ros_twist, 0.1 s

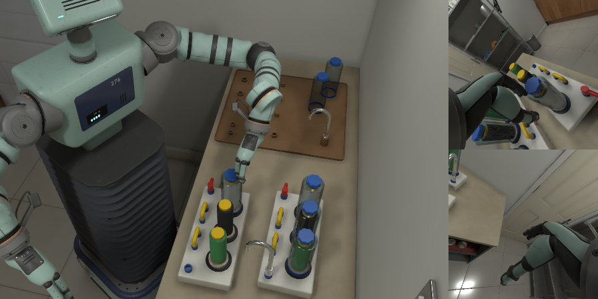R 472 -402 1127, 0 0 -100, 100 0 0, 81, tips 13 -10 103, 18 89 104, 3 90 105. L 496 127 1015, 0 0 -100, -35 94 0, 41, tips 13 -10 105, 16 -59 104, 3 -68 105. Base. Camera 951 -449 1906, -45 50 -74, 74 67 0

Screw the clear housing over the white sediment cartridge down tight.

right_twist: {linear: {x: -0.003, y: -0.004, z: 0.000}, angular: {x: 0.00, y: 0.00, z: 0.00}}
right_gripper: {position: 0.081}
right_thumb: {thumb_x: 0.000, thumb_y: 0.000, thumb_z: 0.000}
right_index: {index_x: 0.000, index_y: 0.000, index_z: 0.000}
right_middle: {middle_x: 0.000, middle_y: 0.000, middle_z: 0.000}
left_twist: {linear: {x: -0.069, y: -0.060, z: -0.002}, angular: {x: 0.00, y: 0.00, z: 0.00}}
left_gripper: {position: 0.050}
left_thumb: {thumb_x: 0.000, thumb_y: 0.000, thumb_z: 0.000}
left_index: {index_x: 0.008, index_y: -0.019, index_z: 0.000}
left_middle: {middle_x: 0.000, middle_y: 0.000, middle_z: 0.000}
cmd_vel: {linear: {x: 0.000, y: 0.000}, angular: {z: 0.00}}
